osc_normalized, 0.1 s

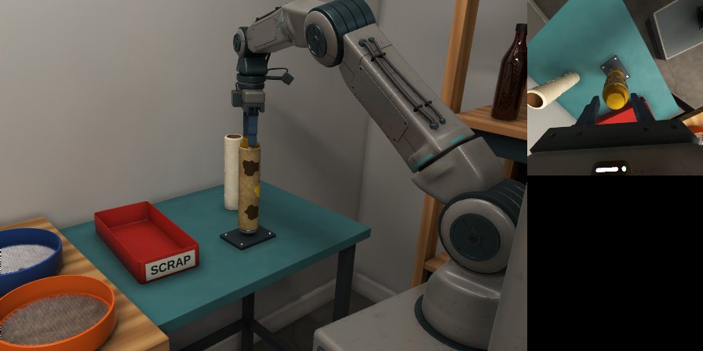R 701 0 277, 0 1 -100, -93 37 0, 56. Camera -271 608 603, 78 -52 -35, -55 -84 3

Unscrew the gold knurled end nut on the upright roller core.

[-0.006, 0.008, -0.005, -0.001, -0.001, -0.123, -0.02]
